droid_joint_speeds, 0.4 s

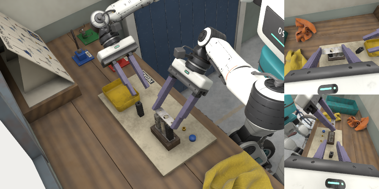R joints 97 32 -106 51 -26 87 -94, 552 -123 154, -24 75 -62, 95 30 0, 40. L joints 106 5 -100 104 -116 97 117, 507 10 145, 66 22 -72, 32 -95 0, 82. Torso joints 302. Camera 635 571 876, -8 -67 -73, -95 27 -14

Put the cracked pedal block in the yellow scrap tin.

[-0.20, -0.05, 0.06, 0.17, 0.10, -0.25, -0.03, 0.69, 0.12, 0.51, 0.00, 0.70, 0.05, 0.08, 0.15, 0.44, -0.003]
